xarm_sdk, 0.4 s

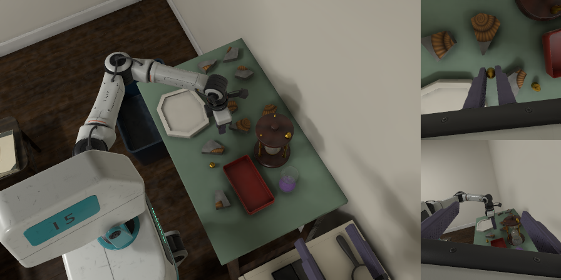R 480 -213 449, 4 100 -7, 92 -7 -38, 128. L 449 332 52, -1 0 -100, -9 -100 0, 18. Base. Camera 235 -337 1370, 11 43 -89, 91 -40 -8
right.set_servo_cartesian([480.3, -213.1, 448.8, -100.3, -67.1, 7.1])
right.set_gripper_position(850)
left.set_servo_cartesian([448.8, 331.6, 52.2, 179.7, 0.5, -5.1])
left.set_gripper_position(122)
base.move(0.0, 0.0, 0.0)

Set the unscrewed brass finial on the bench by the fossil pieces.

right.set_servo_cartesian([480.4, -213.2, 448.7, -100.3, -67.0, 7.1])
left.set_servo_cartesian([446.3, 334.6, 13.9, 179.9, 0.2, -8.6])
left.set_gripper_position(0)
base.move(0.2, 0.0, 0.0)
